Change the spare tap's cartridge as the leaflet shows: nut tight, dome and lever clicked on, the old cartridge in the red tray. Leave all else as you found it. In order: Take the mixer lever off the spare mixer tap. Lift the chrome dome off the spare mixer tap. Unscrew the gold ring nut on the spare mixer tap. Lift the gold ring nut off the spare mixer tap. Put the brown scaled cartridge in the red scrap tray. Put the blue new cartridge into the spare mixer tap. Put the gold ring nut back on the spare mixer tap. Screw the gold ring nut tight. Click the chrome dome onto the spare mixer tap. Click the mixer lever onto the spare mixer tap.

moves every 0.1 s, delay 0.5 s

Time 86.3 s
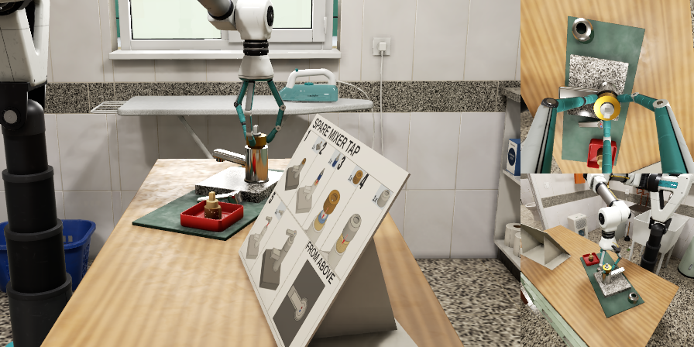C516 R500592640500600500561500421043t500473699i523514698m475514699e452487569

hold
hold
R498501501500499500500t500514497i481489494m520488494
R498501501500497500500t500505499i493496498m507496498
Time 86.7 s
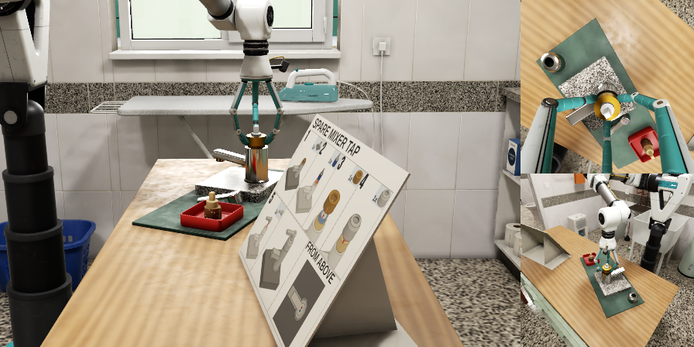C516 R501592640500600500503500400043t500473699i523514698m475514699e452485570

R498501501500495500500t500499500i501500500m499500500
R498501501500490500500t500499500i501501500m499501500
R498501501499473500500t500498500i501501500m499501500
R499500501500453500500t500498500i501501500m499501500e500506497
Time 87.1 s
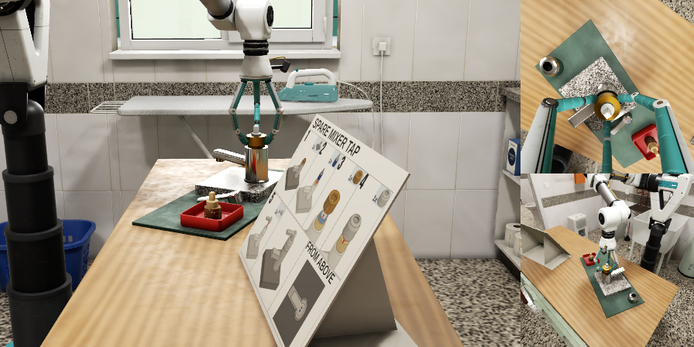C516 R501592640500600500499500400043t500473699i523514698m475514699e452484570

R499499501500437500500t500497500i502501500m498501500
R499499501500429500500t500498500
R499499501500426500500t500498500i502500500e500509496
R499499501500425500500i502500500m499501500
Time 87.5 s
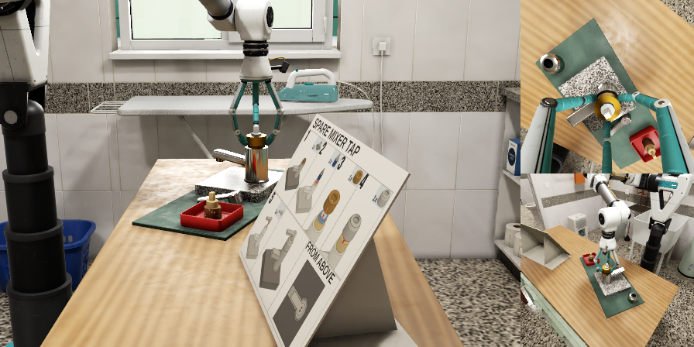C516 R500592640500600500506500400048t500471699i525516699m473515699e452485570

R499498501500424500500t500498501i502500501e500505498
R499499501500424500500
R499499501500424500500
R499499501500424500500m500500501e500506498
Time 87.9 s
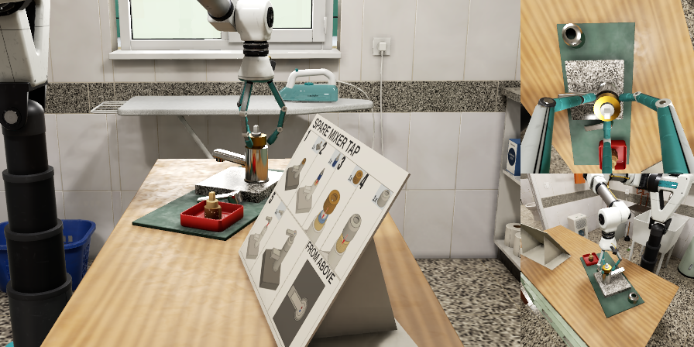C516 R500593640500600500564500423052t500468699i527517699m471516699e452487569

R499499501500425500500
R499499501500425499500
R499499502500425499500e500506498
R499499502500424500500
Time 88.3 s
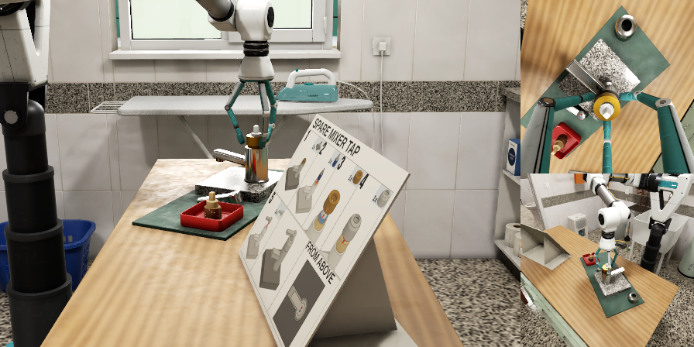C516 R500592640500600500600500494056t500466700i529517700m471517699e452489568

R499499501500424500500e500504499
R499499501500424500500
R499499501500424500500e500504499
R498499501500425499500
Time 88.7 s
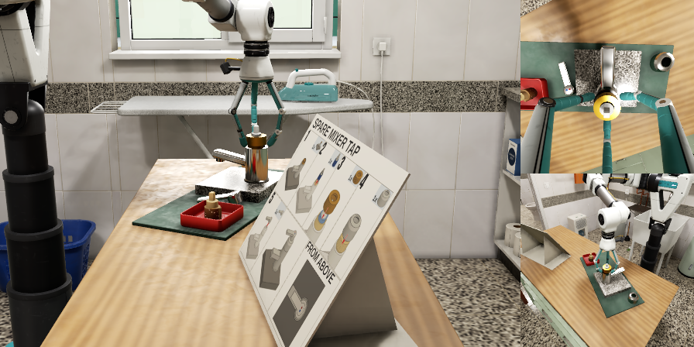C516 R500592640500600500574500567056t500466700i529517700m471517700e452491567

R499499501500425499500e500503499
R499499501500425499500
R499499501500424500500
R499498501500424500500e500504499
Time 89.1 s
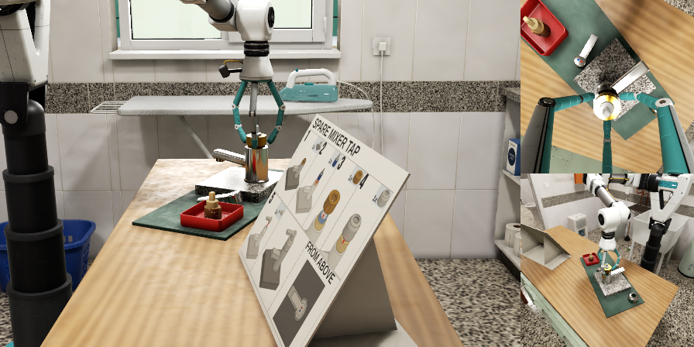C516 R501592640500600500502500600056t500466700i529517700m471517700e452492567

R499499501500424500500
R498499501500425499500e501501501
R498499501500425499500
R499499501500425499500
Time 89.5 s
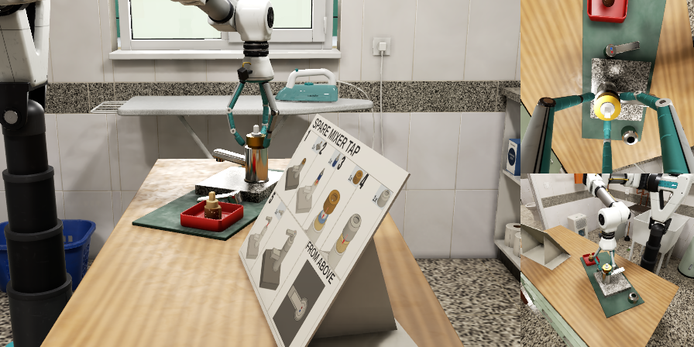C516 R501593640500600500429500571056t500466700i529517700m471517700e452493567

R499499501500424500500e500502500
R499499501500428500500
R499499501500446500500
hold
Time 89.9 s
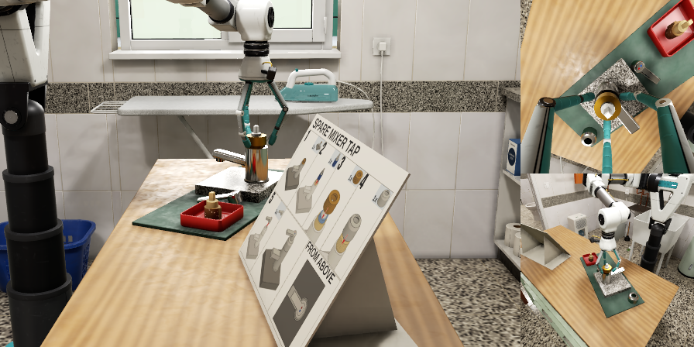C516 R500593640500600500400500497056t500466700i529517700m471517700e452494566

R499499501
hold
hold
hold
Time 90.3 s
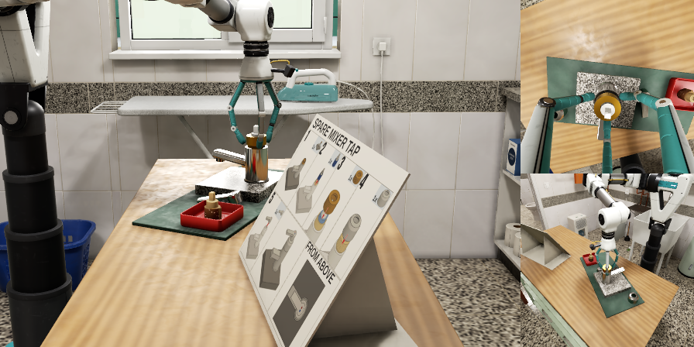C516 R500592640500600500432500427056t500466700i529517700m471517700e452495566

Rt500503500i497498500m503498500
Rt500506500i496497500m505497500
Ri496497500m505497500
Rt500506500i495497500m505497500
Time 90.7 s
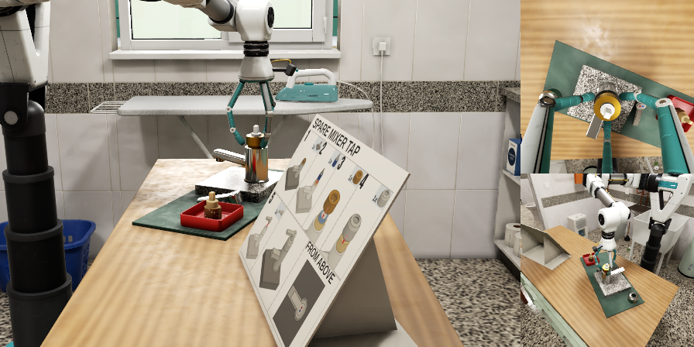C516 R500593640500600500446500416056t500466700i529517700m471517700e452495566

Rt500501500i499500500m501500500
Rt500507498i491495497m510494497
Rt500515496i481489494m519489494
Rt500520494i474485491m526485491
R499499501500503499500m526485491
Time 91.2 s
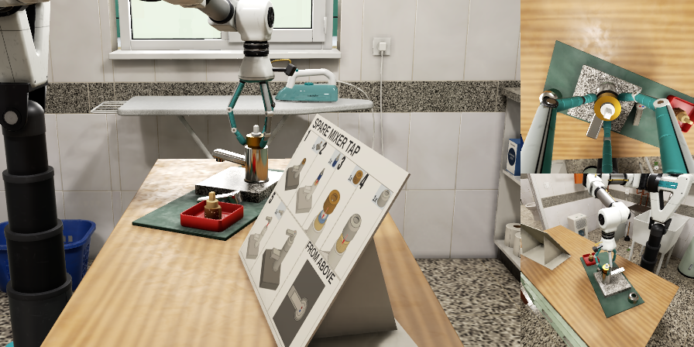C516 R500592640500600500446500416046t500471700i526515700m474515700e452495566

R499498501500522499500
R498498501500545500500e500498500
R499498501500563500500
R499499501500572500500
R499499501499575500500e501498503
R498499501499577500500
R498498501500577500500e500495501
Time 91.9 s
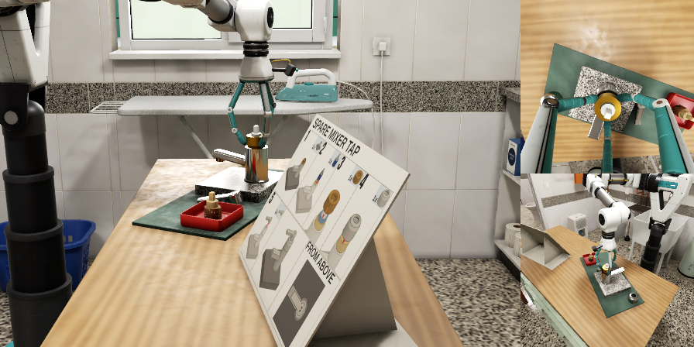C516 R500593640500600500438500422043t500473699i525514699m476515700e452495566

R498499501500577500500
R498498501500577500500i474488491m524484491
R499499501500577500500e500497501
R499499502500577500500
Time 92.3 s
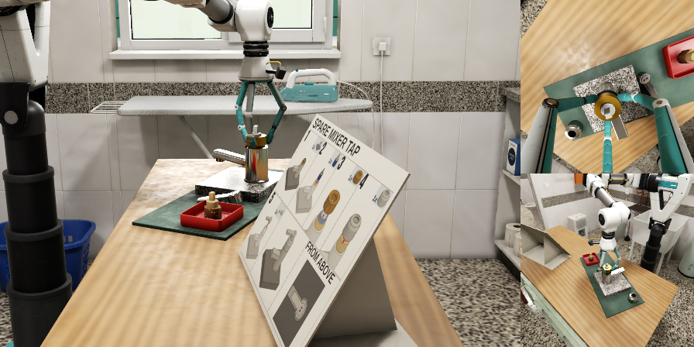C516 R501593640500600500401500485043t500473699i525514699m476515700e452495566

R499498502500577500500
R499498502500577500500e500497501
R499498502500577500500
R499498502500576500500e500494502
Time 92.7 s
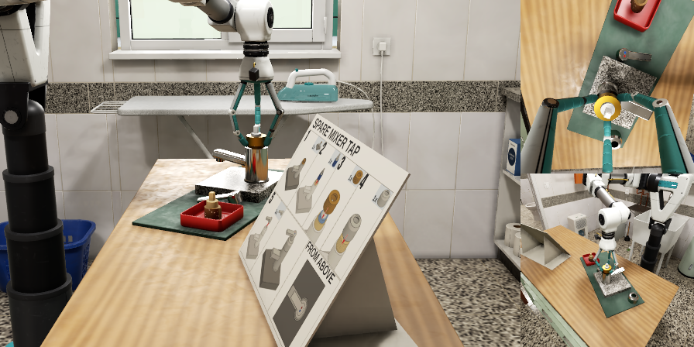C516 R500593640500600500422500562043t500473699i525514699m476514699e452494566

R499499502500576500500
R499499502500577500500
R499499502500577500500e500497501
R499498502500577500500
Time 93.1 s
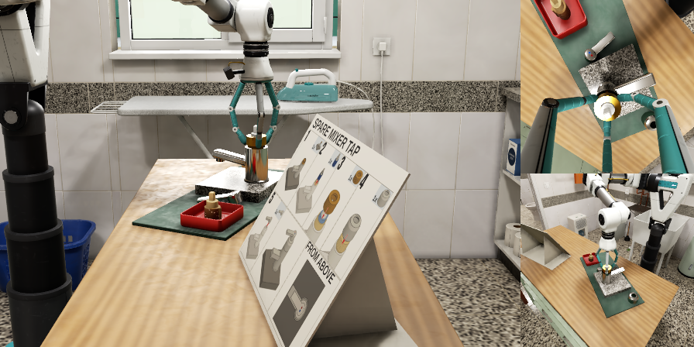C516 R500593640500600500492500600043t500473699i525514699m476514699e452493567

R500498502500577500500e500494502
R500498502500577500500
R500498501500577500500e500494502
R499498501500577500500
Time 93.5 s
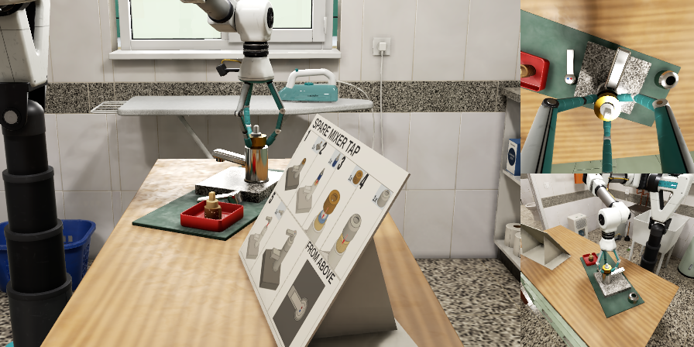C516 R500593640500600500567500574043t500473699i524514699m476514699e452491567

R499498501500577500500e500494502
R499499501500577500500
R499499501500577500500e500493503
R499499501500577500500
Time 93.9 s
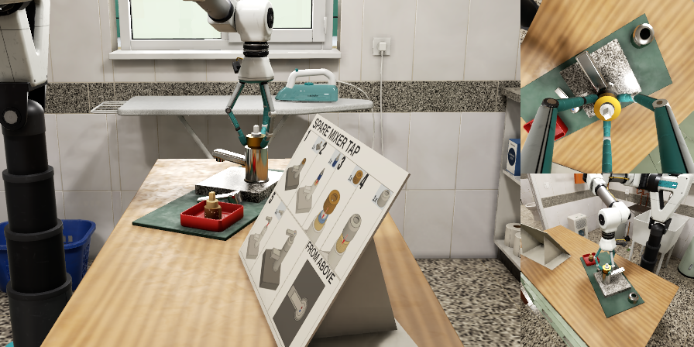C516 R500593640500600500600500501043t500473699i524514699m475514700e452490568

R499498501500573500500
R499498501500554500500
hold
hold
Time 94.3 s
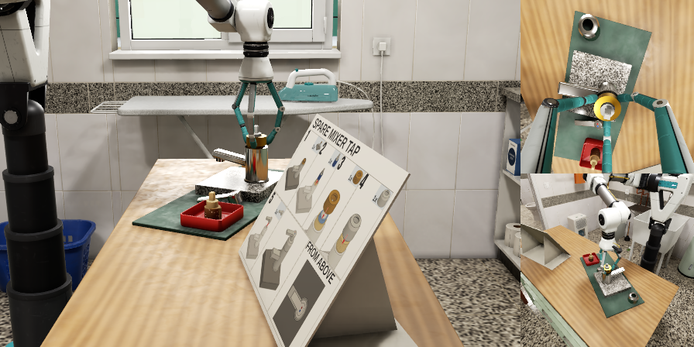C516 R500593640500600500569500427043t500473699i524514699m475514700e452488569

hold
hold
Ri476486492m525486491
hold
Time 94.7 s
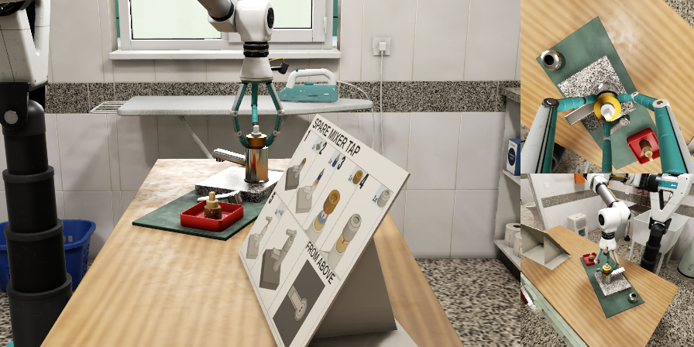C516 R500593640500600500504500400043t500473699i524514699m475514700e452486570

hold
hold
hold
R500498501
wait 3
R499498501500499499500t500509498i488493497m513493497
R499498501500497499500t500499500i500500501m501500500
R499498501500495500500i501500500m499500500
R499498501500490500500t500499500i501500500m499501500e500498501
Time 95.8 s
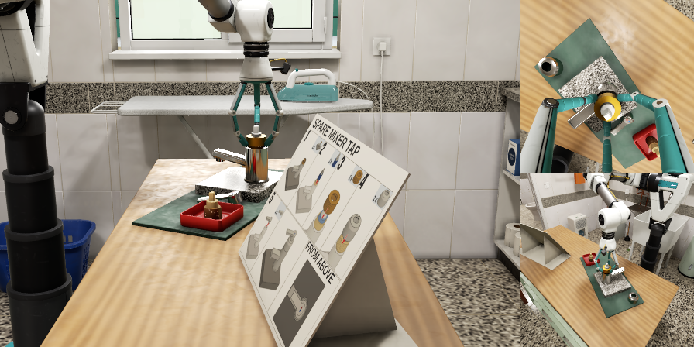C516 R500593640500600500498500400043t500473699i524514699m475514700e452486570

R499499501500473500500t500498500i502501500m499501500
R499499501500453500500t500498500i502501500m499501500
R499499501500437500500t500496500i503502500m497502500e500507497
R499499501500429500500m498502499
R499499501500426500500
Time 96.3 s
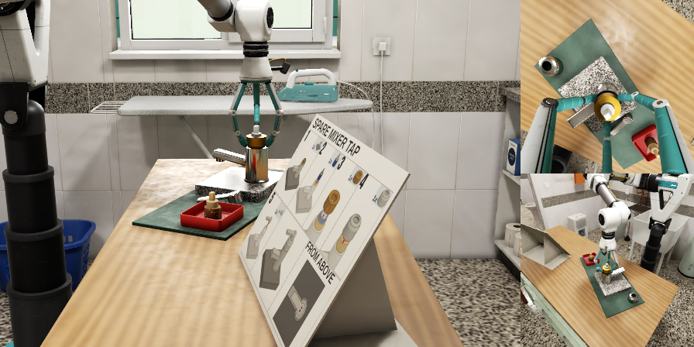C516 R501593640500600500500500400047t500471699i525515700m473515700e452486569

R498499501500424499500t500499500i501500500e500508496
R499499501500424499500
R499499501500424500500e500506498
R499499501500424500500
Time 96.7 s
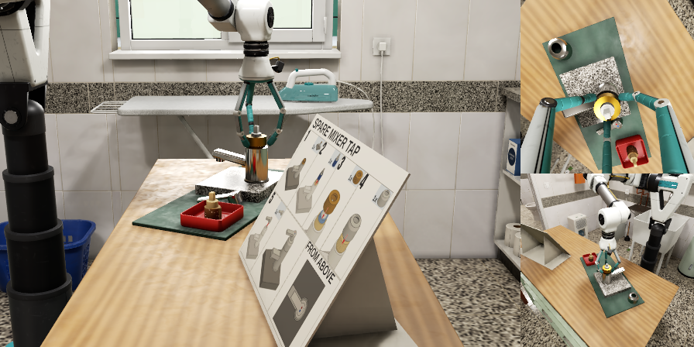C516 R501593640500600501538501408052t500468699i528516700m472516700e452487569

R499499501499424500500e500505499
R499499501500424500500
R498499501500424500500e500504499
R499499502500424500500
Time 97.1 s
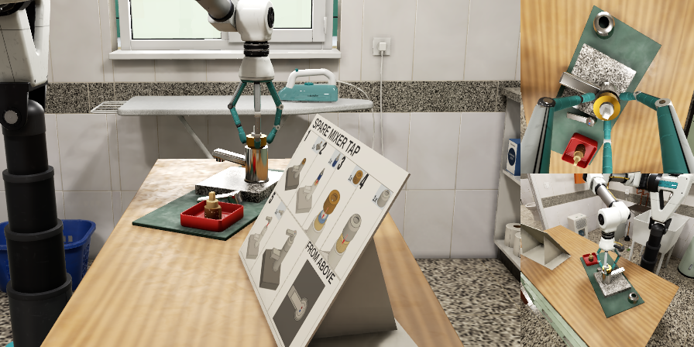C516 R501593640500600501593500463056t500466699i529517700m470517699e452489568

R499499502500425500500
R499499502500425500500e500505499
R499499501500425500500
R499499501500424499500e500502499
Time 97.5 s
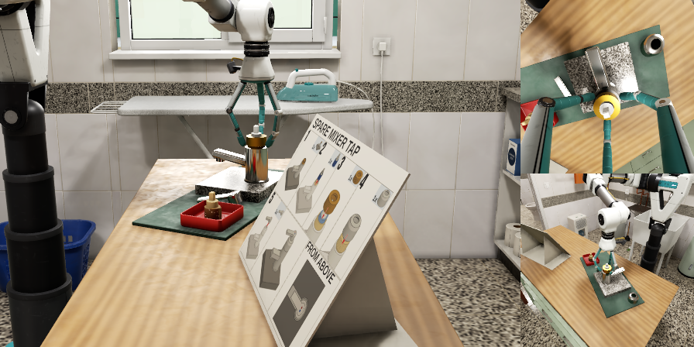C516 R501593640500600500591500542056t500466699i529517700m470517699e452491568

R499499501500424499500
R499498501500424499500
R499498501500424500500e500504499
R499499501500424500500
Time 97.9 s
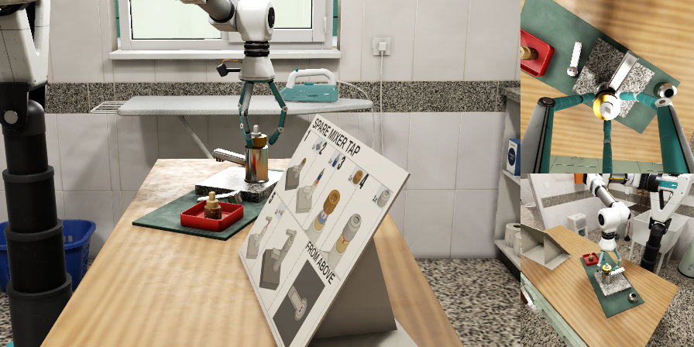C516 R501593640499600500532500595056t500466699i529517700m470517699e452492567

R499499501500424500500e500504499
R498499501500424500500
R498499500500425500500e500503499
R499499501500425499500
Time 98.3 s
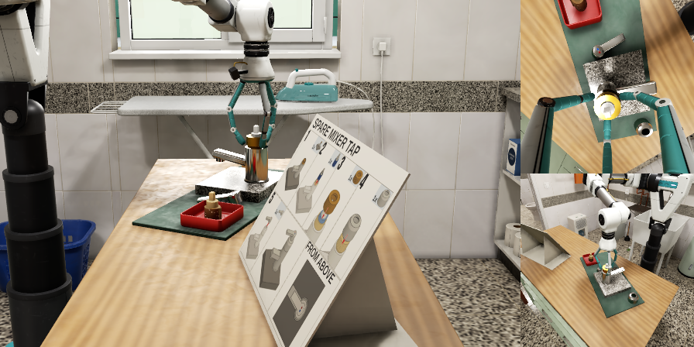C516 R501593640500600500454500589056t500466699i529517700m470517699e452493567

R499499501500424499500e500500500
R499498501500424499500
R499499501500428500500
R499499501500447500500
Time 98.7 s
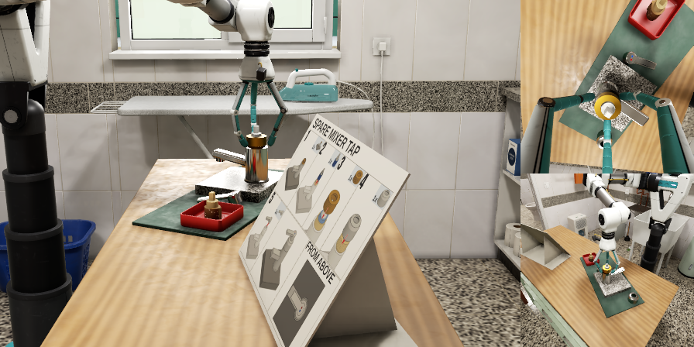C516 R501593640500600500404500527056t500466699i529517700m470517699e452494567

R499499501500469500500
hold
hold
hold
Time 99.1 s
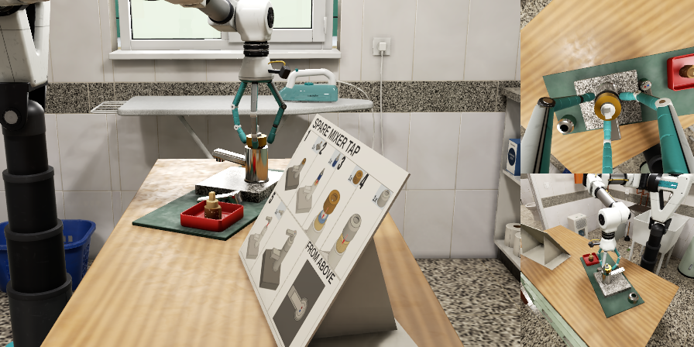C516 R501593640500600500414500449056t500466699i529517700m470517699e452495566

hold
Rt500502500i497499499m502499500
Rt500504500i495497499m504498500
Rt500504500i496498500
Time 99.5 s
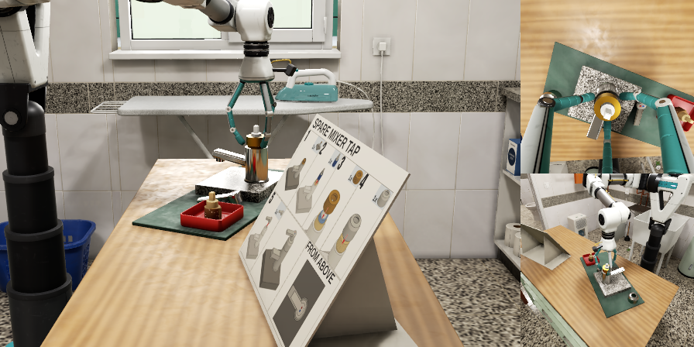C516 R501593640500600500445500416056t500466699i529517700m470517699e452496566

Rt500504500i497498500m504498500
Rt500504500i501500500m503498500
Rt500504500m499500500
Rt500506499i491495498m508495498
Rt500513496i481490495m518489495
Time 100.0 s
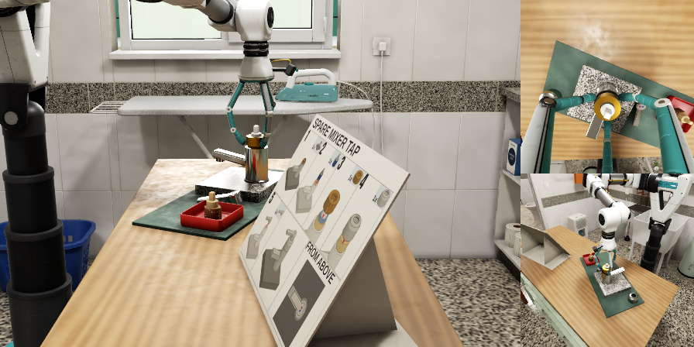C516 R501593640500600500446500416049t500469699i526515699m473516699e452496566

R499499501500503500500t500519494i475486492m526485492
R499499501500522500500e500499500
R499499501500545500500m524486492
R499499501500563500500e500498500
R499499501500572500500i475487492m523485492
R499499501500575500500e500496501
R499499501500576500500
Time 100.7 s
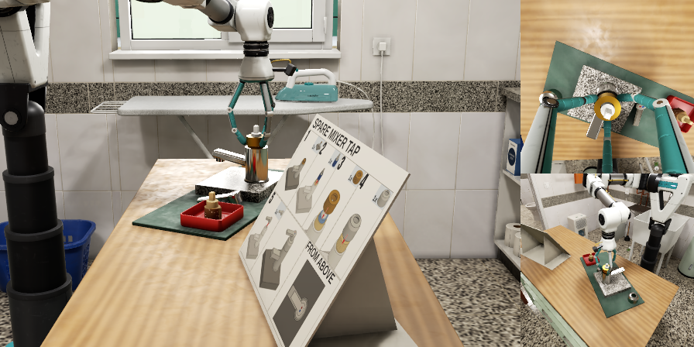C516 R501593640500600500446500416043t500473699i524514699m475515699e452496566

R499499501499577500500
R498499502499577500500e500499501
R499499502500577500500e500496501
R499499502500577500500
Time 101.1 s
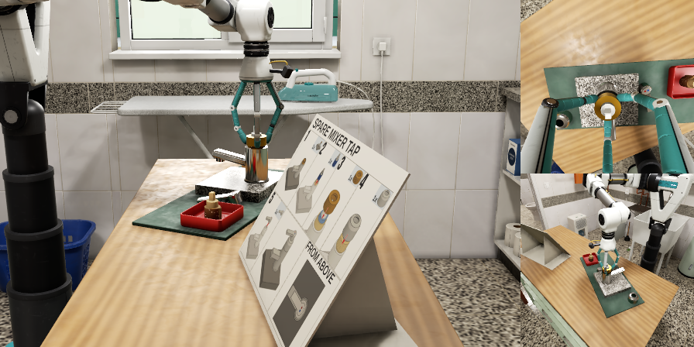C516 R501593640500600500410500456043t500473699i525514699m476515699e452495566

R499499502500577500500
R499499502500577500500t500517495i474488492m522484492e500497501
R499499502500577500500
R499499502500577500500
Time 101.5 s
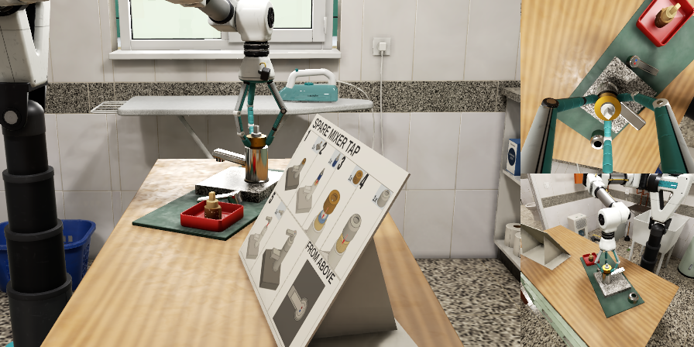C516 R501593640500600500406500535043t500473699i525514699m476515699e452494567

R499499502500577500500e500496501
R500499502500576500500
R500499502500576500500
R500499501500576500500e500496501
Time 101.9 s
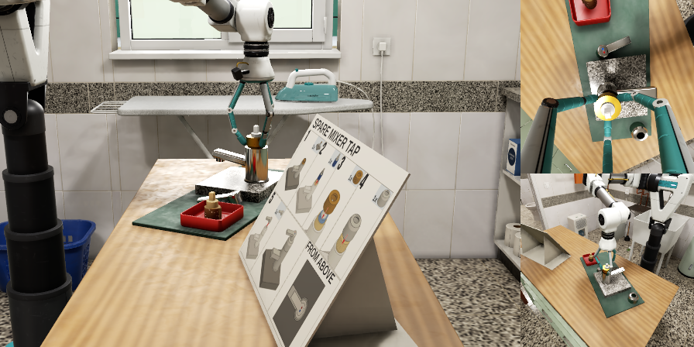C516 R500593640500600500462500593043t500473699i525513699m476515699e452493567

R500499501500577500500i476489492m524487492
R500499501500577500500e500494502
R500499501500577500500
R500499501500577500500
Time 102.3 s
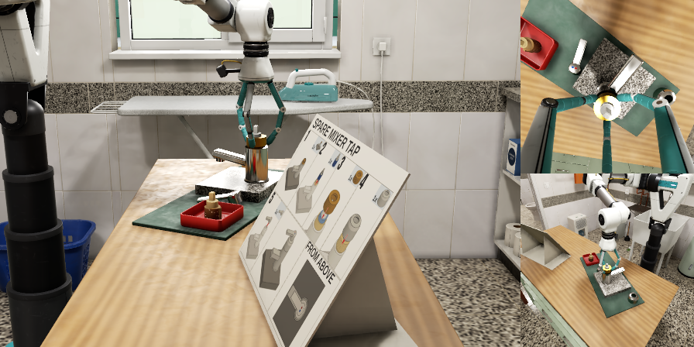C516 R500593640500600500542500591043t500472699i524513699m475514699e452492567

R500499501500577500500e500494502
R499499501500577500500
R499499501500577500500
R499499501500577500500e500493503
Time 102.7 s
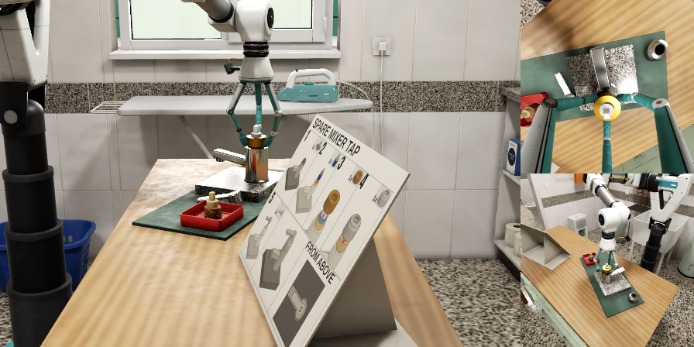C516 R500593640500600500595500532043t500472699i524513699m475514699e452491568

R499499501500577500500
R499499501500573500500
R499499501500554500500
R499499501500532500500
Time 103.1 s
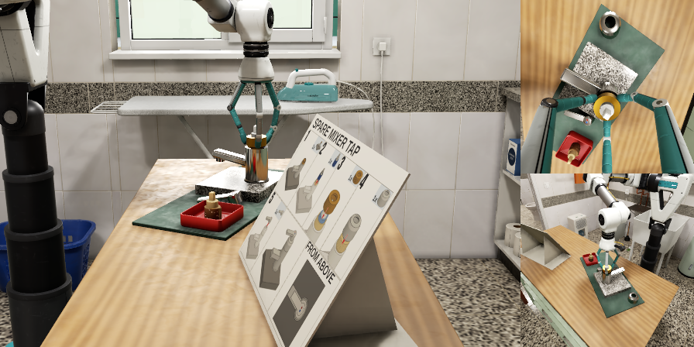C516 R500593640500600500588500452043t500472699i524513699m475514699e452489568

hold
hold
hold
hold
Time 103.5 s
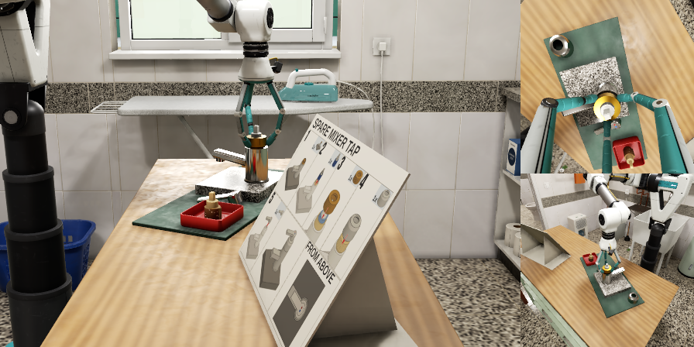C516 R500593640500600500525500403043t500473698i524514699m475514699e452487569

R499499501500498500500t500513497i482490495m518489495
R499499501500496500500t500504499i494497499m506496499
R499499501500494500500t500499500i501500500m500501500
R499499501500491500500t500499500i501501500m499501500
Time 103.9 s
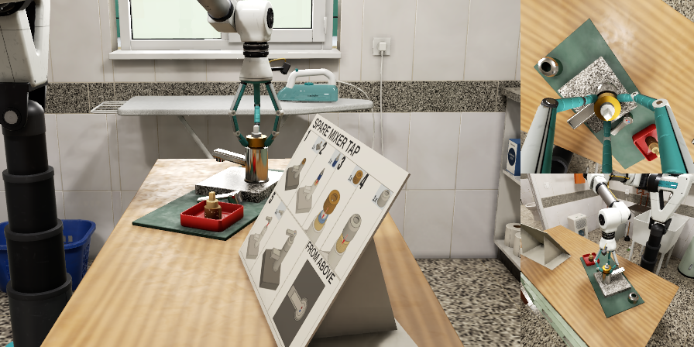C516 R501593640500600500498500400043t500473698i524514699m475514699e452486570

R499499501500474500500t500498500i502501500m499501500e500502499
R499499501500456500500t500498500i502501500m499501500
R499499501500441500500t500497500i502501500m498502500e500504498
R499499501500433500500t500499500
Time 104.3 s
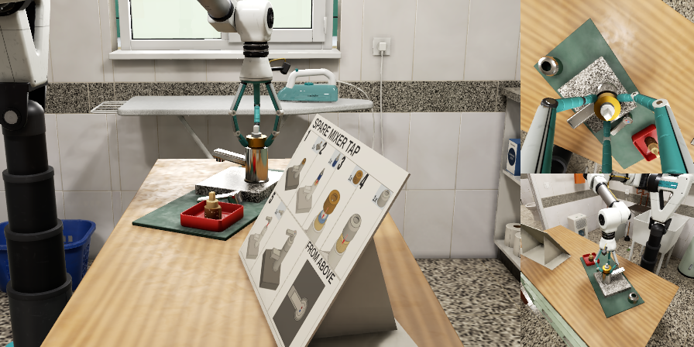C516 R501593640500600500500500400045t500472699i524514699m474514699e452486570

R499498501500431500500t500499500i502501500
R499498501500430500500t500498501i502501500e500507497
R499498501500429500500
R499499501500429500500e500506498
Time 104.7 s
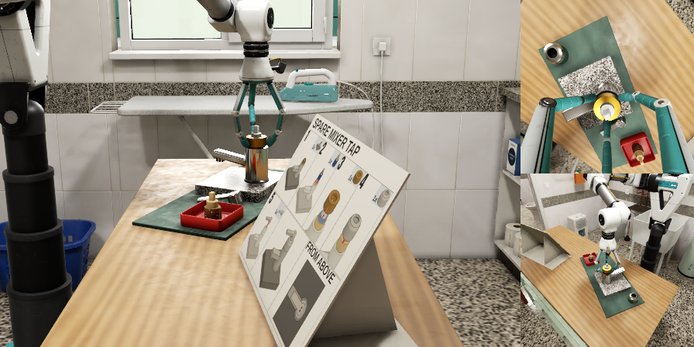C516 R501593640500600500529500404050t500469699i527516699m472516700e452487569

R499499501500429500500m499500500
R499499501500429500500e500504499
R499499501500429500500
R499499501500429500500
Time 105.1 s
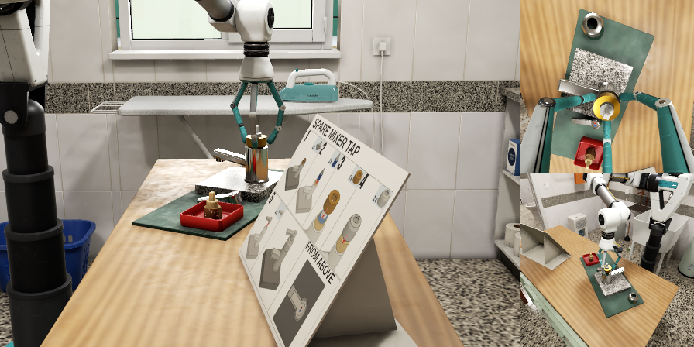C516 R501593640500600500585500448055t500467699i529517699m471517700e452489568

R499499502500430500500e499505497
R499499501500430500500
R499498501500430500500e500504499
R498499501500429500500
